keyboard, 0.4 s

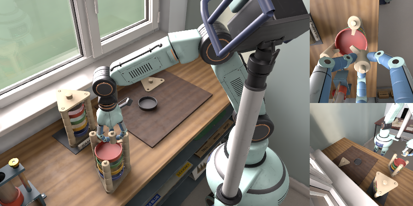R -145 745 657, 0 100 1, 23 1 -97, 23, tips 0 -18 146, 18 10 146, -17 11 146. Base. Camera 1041, 1 66 75, 100 -2 0

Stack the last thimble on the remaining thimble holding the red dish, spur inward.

> a28 f20 s45 q5 x15
